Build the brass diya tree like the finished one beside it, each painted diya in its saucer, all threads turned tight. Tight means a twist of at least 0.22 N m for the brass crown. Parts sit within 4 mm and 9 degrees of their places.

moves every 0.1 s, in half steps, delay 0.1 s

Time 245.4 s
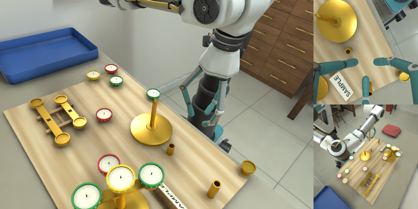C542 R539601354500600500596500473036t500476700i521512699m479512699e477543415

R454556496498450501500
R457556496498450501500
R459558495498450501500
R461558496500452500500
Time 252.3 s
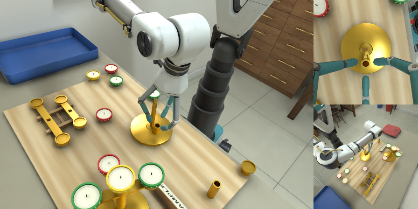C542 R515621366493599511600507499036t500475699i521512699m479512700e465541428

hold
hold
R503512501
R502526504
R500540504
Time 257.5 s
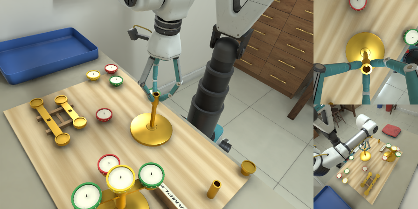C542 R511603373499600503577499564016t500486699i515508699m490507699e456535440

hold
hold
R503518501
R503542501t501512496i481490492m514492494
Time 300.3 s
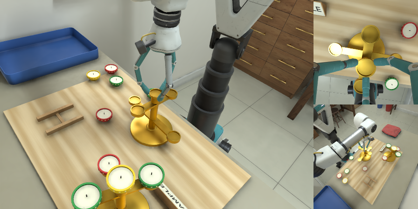C542 R511600374501600500474500597034t500476698i521512699m480512699e455529442

R504498500501646502500
R504498500501646502500
R503498501500644500500
R503498501500644500500
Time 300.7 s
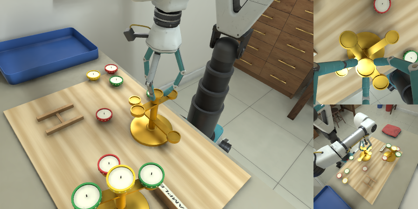C542 R511600374500600500550500587034t500476698i521512699m480512698e455529442

R503498501500646500500e497500504
R503498501500646500500
R503498501500646500500
R503498501500646500500
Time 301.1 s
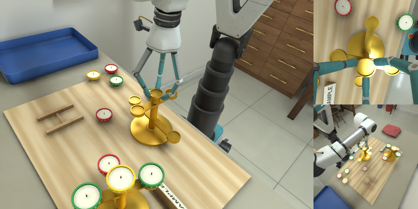C542 R511600374500600500596500527034t500476698i521511699m480512698e455529442

R503498501501646502500
R503498501501638502500
R504498500500602500500
R503498501500560500500
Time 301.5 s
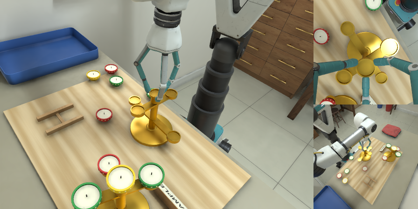C542 R511600374500600500588500453034t500476698i521512699m480512698e455529442

Rt500514496i478488492m521486492
hold
hold
hold
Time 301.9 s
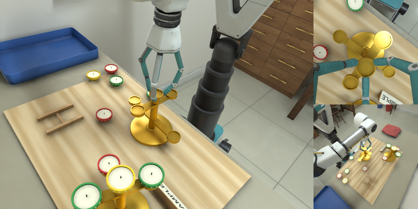C542 R511600374500600500573500432034t500476698i521512699m480511699e455530442

R504500503500494500500t500511497i483491494m516490494
R504500503500480500500t500504499i494497498m506497498
R503498501500442500500t500499500i501500500m499500500
R503498501500402500500t500499500i502500500m500501500e499494503
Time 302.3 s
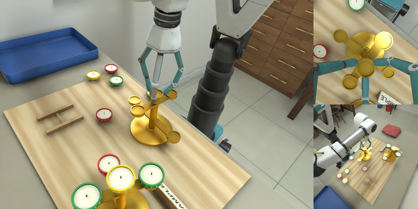C542 R511600374500600500576500435036t500476698i520513699m478511699e455530442

R503498501500372500500t500498500i502500500m500501500
R504498500500358500500t500498500i502500500m499501500
R504498500500352500500
R503498501500348500500t500499500m500501500
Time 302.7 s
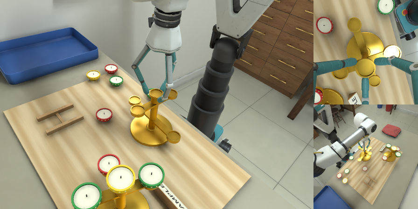C542 R511600374500600500600500495041t500473699i523513699m477512699e455529442

R503498501500348500500i501501500m499501500
R503498501498348501500i501501500m499501500
R503498501498348501500e499496503
R503498501498348501500t500499501i501501501m499501501
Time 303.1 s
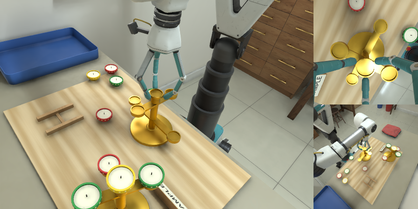C542 R511600374500600500573500569043t500472699i524514699m476513699e455529442

R503498501500348500500
R503498501500348500500t500499501
R502498499500348500500
R502498499500348500500
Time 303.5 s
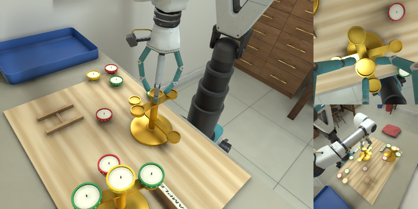C542 R511600374500600500500500600045t500471700i525514700m475514700e455529442

R503498501500348500500e499496503
R503498501500348500500
R503498501498348501500
R503498501498348501500
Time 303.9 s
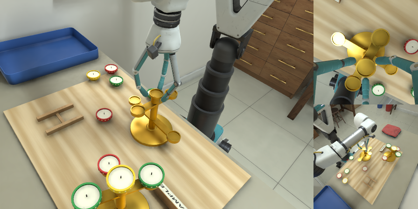C542 R511600374500600500427500569045t500471700i525514700m475514700e455528442

R503498501500348500500
R504498500500348500500
R504498500500348500500
R504498500500348500500
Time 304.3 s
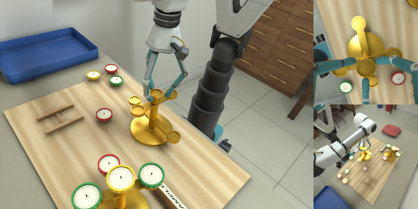C542 R511600374500600500400500494045t500471700i525514700m475514700e455528442

R503498501500348500500e497496504
R503498501500348500500
R502498499500348500500
R502498499500348500500t500503500i497498500m503498500
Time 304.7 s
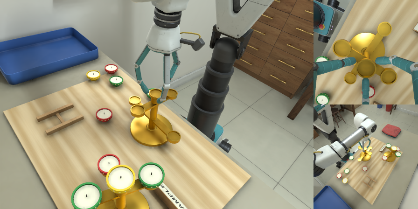C542 R511600374500600500435500424045t500471700i525514700m475514700e455528442

R502498499500348500500t500506500i495497500m505497500
R503498501500354500500
R503498501500388500500t500504498i495497498m506497498
R503498501500436500500t500508497i490494496m512495496
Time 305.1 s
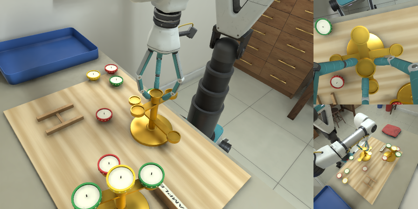C542 R511600374500600500509500400038t500475700i522513700m477512700e455528442

R503498501500510500500i491494497
R503498501501576502500m510496497e497496504
R504498500501622502500t500506499
R504498500501644502500i490496498m508494498
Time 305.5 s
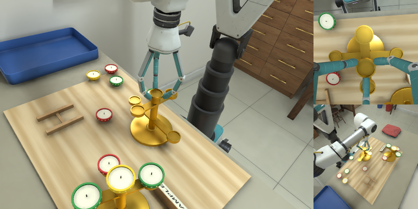C542 R511600374500600500505500400036t500476699i522511699m479513699e455528442

R504498500500652500500m508493498
R503500501500654500500
R503500501500654500500
R503500501500654500500e497500506
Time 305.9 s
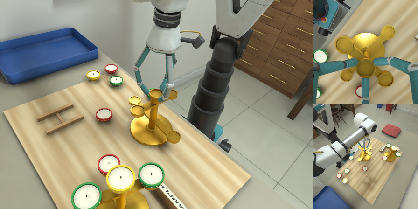C542 R511600374500600500432501427036t500476699i521512699m479513699e455528442

R503500501500654500500
R503498501500654500500t500507498i489496496m511492496
R503498501500656500500t500508498i487495496m512492496
R503500501500656500500t500509498i485495496m513491496
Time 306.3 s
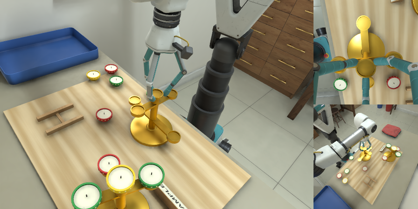C542 R511600374501600500400501500036t500476699i521512699m479512699e455528442

R503500501500656500500t500505499i490497498m508494498
R503500501501654502500
R504500500501654502500t500506498i489496497m509493497e497498504
R504500500501654502500t500508498i488495496m511492496
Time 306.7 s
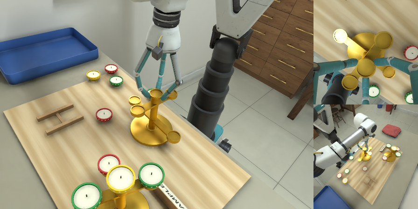C542 R511600374501600500432501574036t500476699i521512699m479512699e454529442

R504498500500656500500t500509498i486495496m512492496
R504498503500656500500i486494496m513491496
R503498501500656500500
R503500501500654500500
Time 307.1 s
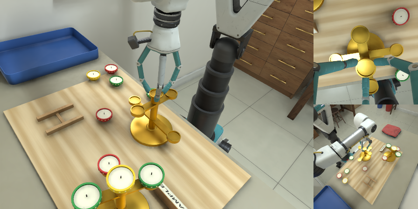C542 R511600374500600500509500600035t500476699i521512699m479512699e455529442

R504500500500654500500t500507498i488496497m510493497
R504500500500654500500t500506499i490497498m508494498e497500504
R504500500500656500500t500507498i489496497m509493497
R504500500500656500500t500508498i487495497m511493497
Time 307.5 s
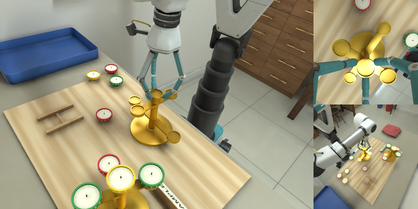C542 R511600374500600500579500561036t500476699i521512699m479512699e455529442

R504500500500656500500t500510498i486494496m513492496
R504498500500654500500
R504500500500654500500i486495496
R504500500502648499500
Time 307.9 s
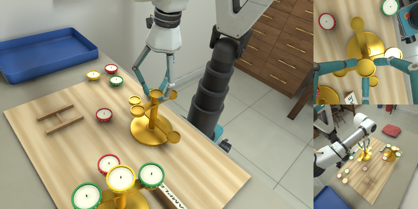C542 R511600374500600500599500483035t500476699i521512699m479512699e455529442

R503500501502610499500
hold
R503500501500528500500
hold
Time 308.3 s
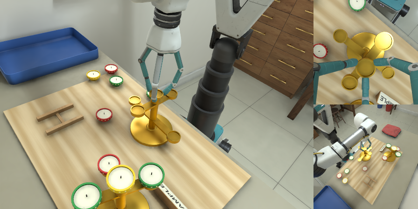C542 R511600374500600500574500433035t500476699i520512699m479512699e455530442

hold
hold
R504500500500492500500t500507498i490495497m510494497e499494503
R504500500500480500500t500502499i497498499m503498499
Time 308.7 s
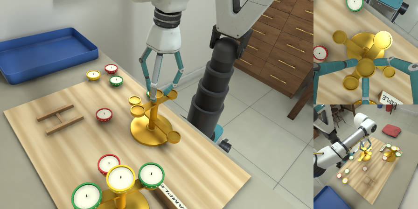C542 R511600374500600500573500431035t500476699i520512699m479512699e455530442

R504498500500442500500t500499500i501500500m499500500
R503498501500402500500t500499500i501501500m499501500
R503498501500370500500t500499500i502501500m499502500
R502498499500356500500t500498500i502501500m499502500
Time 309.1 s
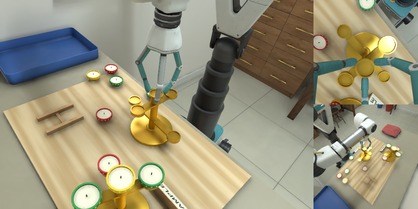C542 R511600374500600500591500458039t500474699i522513699m476512699e455529442

R503498501500352500500i502501500
R503498501500350500500m499501500
R503498501498348501500t500499500i502501500m499501500
R503498501498348501500t500499500e497494506
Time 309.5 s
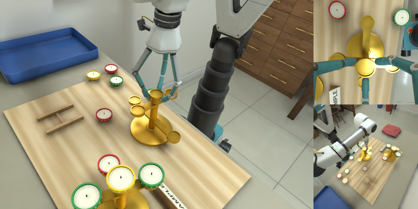C542 R511600374500600500594500534043t500472699i524514699m475514699e455530442

R503498501498348501500
R503498501500348500500
R503498501500348500500
R502498499500348500500
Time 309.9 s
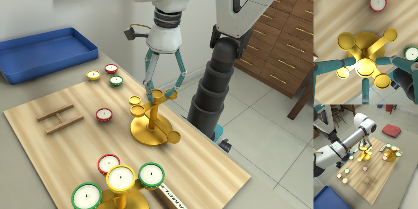C542 R511600374500600500530500595045t500471699i525515699m475514699e455529442

R502498499500348500500
R503498501500348500500
R503498501500348500500
R503498501500348500500e497494504
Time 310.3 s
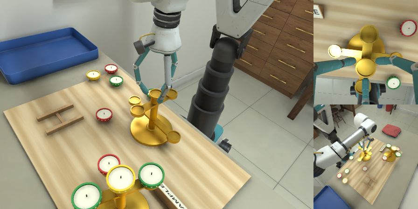C542 R511600374500600500460500592045t500471699i525515699m475514699e455529442

R503498501498348501500
R504498500498348501500
R504498500500348500500
R503498501500348500500
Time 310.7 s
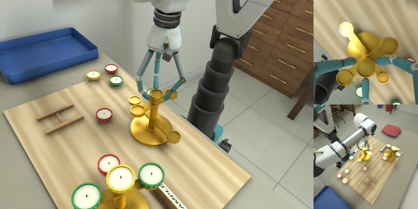C542 R511600374500600500406500534045t500471699i525515699m475514699e455528442

R502498499500348500500
R502498499500348500500
R503498501500348500500
R503498501500348500500e499496503
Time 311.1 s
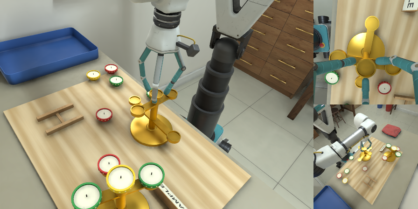C542 R511600374500600500410500455045t500471699i525515699m475514699e455529442

R503498501500348500500
R503498501500348500500t500502500i499499500m502499500
R503498501500348500500t500504500i497498500m504498500
R504498500500354500500t500504500
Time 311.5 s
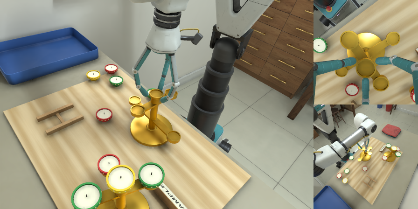C542 R511600374500600500471500404044t500472699i525514699m476514699e455528442

R504498500500388500500t500504500i497498500m504498500
R504498500500436500500t500501500i500499500m502500500
R503498501500510500500t500504499i495497499m507497498
R503498501500576500500t500507498i491495498m511495497
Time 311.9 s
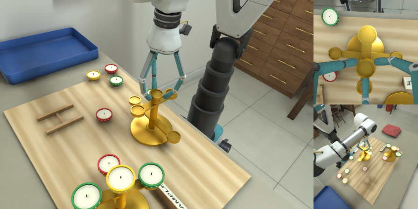C542 R511600374500600500526500403039t500475699i522513699m477513700e455528442

R503498501500622500500e499498503
R503498501500644500500t500507498i491496498m510493497
R503498501501650502500m509492497
R503498501500654500500
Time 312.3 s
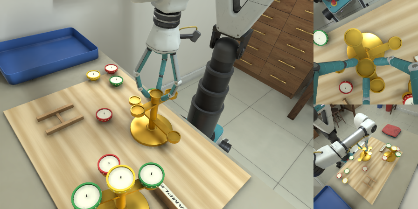C542 R511600374500600500467500406036t500476699i521512699m479513699e455528442

R503500501500654500500
R503500501500656500500
R503498501500654500500e499500503
R503498501500654500500
